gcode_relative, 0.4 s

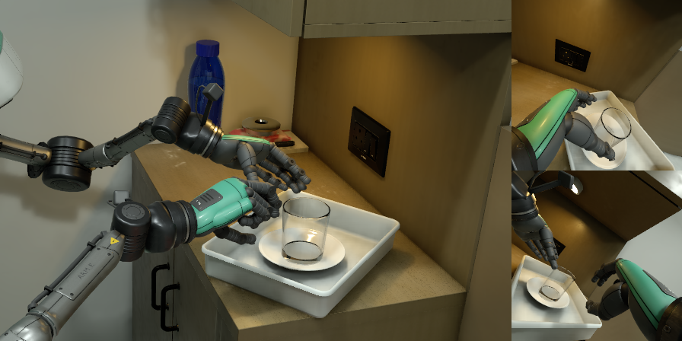R 600 -230 915, 76 16 -64, 62 13 77, 36, tips 15 21 124, 24 72 125, 7 72 125, -10 40 66, -22 39 60. L 697 -88 897, 37 -73 -58, -89 -45 0, 96, tips 15 11 124, 21 -104 125, 4 -105 126, -13 -106 122, -27 -100 105. Camera 203 -1184 1443, 34 85 -39, 93 -35 6

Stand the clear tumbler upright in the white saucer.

T2 G91 G1 X-31.0 Y27.3 Z43.0
